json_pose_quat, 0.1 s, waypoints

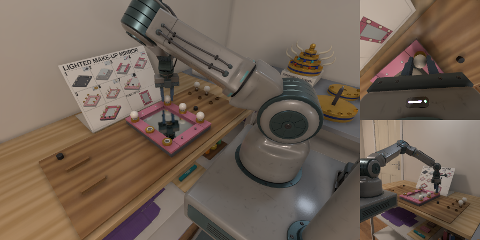R 591 -179 69, 1 0 -100, -63 -78 -1, 34. Base. Camera 19 410 534, 52 -62 -59, -77 -64 0
{"arm": {"position": [0.591, -0.179, 0.069], "rotation": [0.003, -0.942, 0.335, -0.004], "gripper": 0.034}, "base": [0.000, 0.000, 0.000]}

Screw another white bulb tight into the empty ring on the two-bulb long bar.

{"arm": {"position": [0.590, -0.180, 0.069], "rotation": [0.003, -0.923, 0.384, -0.004], "gripper": 0.027}}
